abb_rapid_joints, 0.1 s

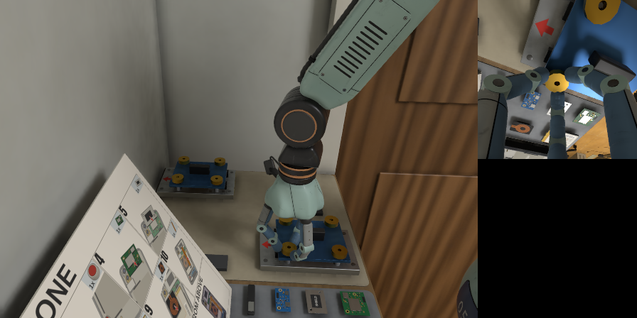R joints 12 20 123 3 30 170, 376 -84 53, -1 0 -100, -100 7 1, 22, tips 0 -19 146, 16 9 146, -16 10 146. Torso joints 278. Base. Camera 448 419 519, 4 -86 -50, -100 -5 2
MoveAbsJ [11.9,20.0,122.5,2.7,30.5,169.7], vmax, fine, tool0;
g_MoveTo 21.7;
Set_thumb [0.0,-19.0,146.4];
Set_index [16.3,8.6,146.2];
Set_middle [-16.5,9.9,146.0];
Set_torso [277.5];
Set_base [0.0,0.0,0.0];

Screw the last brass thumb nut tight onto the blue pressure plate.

MoveAbsJ [11.9,20.0,122.5,2.7,30.5,168.3], vmax, fine, tool0;
g_MoveTo 6.9;
Set_thumb [0.0,-10.0,142.4];
Set_index [6.3,3.6,141.2];
Set_middle [-9.5,2.9,142.0];
Set_base [0.0,-0.1,0.0];
